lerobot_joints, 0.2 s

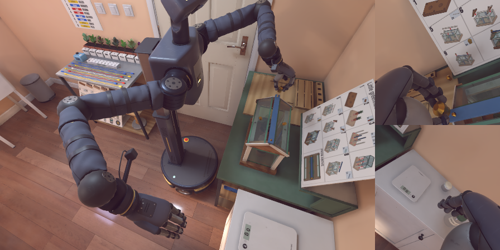R joints 76 144 -74 105 127 -65 -42, 160 -621 358, 0 0 -100, 100 0 0, 96, tips 15 -12 123, 21 106 124, 4 106 125, -13 107 122, -28 104 102. L joints 105 28 -97 116 64 -88 98, 512 52 314, 3 -1 -100, -99 -15 -3, 15, tips 15 -31 124, 23 -61 126, 6 -61 125, -10 -43 56, -22 -42 51. Torso joints 775. Base. Camera 299 -697 913, -22 57 -79, 96 27 -8
{"right_j1.pos": 75.5, "right_j2.pos": 144.4, "right_j3.pos": -73.7, "right_j4.pos": 104.9, "right_j5.pos": 126.9, "right_j6.pos": -65.5, "right_j7.pos": -41.7, "right_grip.pos": 100, "right_thumb_x.pos": 15.0, "right_thumb_y.pos": -12.1, "right_thumb_z.pos": 123.0, "right_index_x.pos": 21.1, "right_index_y.pos": 105.7, "right_index_z.pos": 124.2, "right_middle_x.pos": 4.0, "right_middle_y.pos": 106.4, "right_middle_z.pos": 125.3, "right_ring_x.pos": -12.5, "right_ring_y.pos": 106.7, "right_ring_z.pos": 121.6, "right_little_x.pos": -28.2, "right_little_y.pos": 104.4, "right_little_z.pos": 102.2, "left_j1.pos": 105.5, "left_j2.pos": 27.6, "left_j3.pos": -97.5, "left_j4.pos": 115.5, "left_j5.pos": 63.8, "left_j6.pos": -87.8, "left_j7.pos": 98.2, "left_grip.pos": 16, "left_thumb_x.pos": 15.0, "left_thumb_y.pos": -31.2, "left_thumb_z.pos": 123.9, "left_index_x.pos": 23.4, "left_index_y.pos": -60.8, "left_index_z.pos": 125.8, "left_middle_x.pos": 6.0, "left_middle_y.pos": -61.3, "left_middle_z.pos": 125.1, "left_ring_x.pos": -10.3, "left_ring_y.pos": -42.7, "left_ring_z.pos": 55.7, "left_little_x.pos": -21.9, "left_little_y.pos": -41.6, "left_little_z.pos": 50.9, "t1.pos": 775.4, "forward.pos": 0.0, "left.pos": 0.0, "turn_left.pos": 0.0}

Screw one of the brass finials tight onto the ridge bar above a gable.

{"right_j1.pos": 75.5, "right_j2.pos": 144.4, "right_j3.pos": -73.6, "right_j4.pos": 105.0, "right_j5.pos": 127.0, "right_j6.pos": -65.5, "right_j7.pos": -41.7, "right_grip.pos": 100, "right_thumb_x.pos": 14.9, "right_thumb_y.pos": -12.0, "right_thumb_z.pos": 123.1, "right_index_x.pos": 21.1, "right_index_y.pos": 105.6, "right_index_z.pos": 124.3, "right_middle_x.pos": 3.9, "right_middle_y.pos": 106.3, "right_middle_z.pos": 125.3, "right_ring_x.pos": -12.6, "right_ring_y.pos": 106.7, "right_ring_z.pos": 121.6, "right_little_x.pos": -28.2, "right_little_y.pos": 104.3, "right_little_z.pos": 102.2, "left_j1.pos": 105.0, "left_j2.pos": 28.5, "left_j3.pos": -97.0, "left_j4.pos": 115.3, "left_j5.pos": 64.6, "left_j6.pos": -86.8, "left_j7.pos": 97.5, "left_grip.pos": 0, "left_thumb_x.pos": 16.9, "left_thumb_y.pos": -44.8, "left_thumb_z.pos": 119.6, "left_index_x.pos": 22.1, "left_index_y.pos": -52.9, "left_index_z.pos": 123.4, "left_middle_x.pos": 5.5, "left_middle_y.pos": -54.9, "left_middle_z.pos": 122.1, "left_ring_x.pos": -10.4, "left_ring_y.pos": -43.0, "left_ring_z.pos": 55.3, "left_little_x.pos": -21.2, "left_little_y.pos": -40.8, "left_little_z.pos": 51.6, "t1.pos": 775.3, "forward.pos": 0.0, "left.pos": 0.0, "turn_left.pos": 0.0}
